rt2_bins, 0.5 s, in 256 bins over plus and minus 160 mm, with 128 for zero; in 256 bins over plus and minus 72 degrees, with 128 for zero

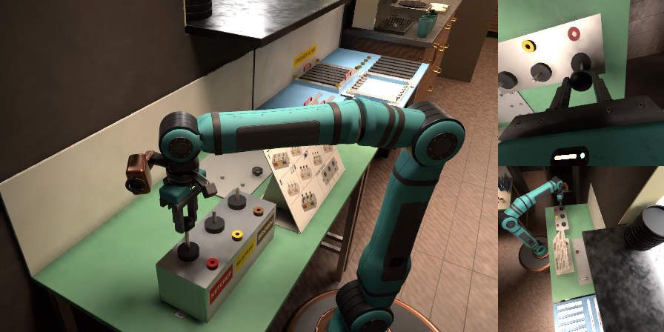R 455 322 1032, 0 0 -100, -2 100 0, 38. Base. Camera -27 892 1666, 41 -73 -54, -86 -51 3

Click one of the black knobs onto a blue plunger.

0 128 128 104 128 128 128 189 128 128 128
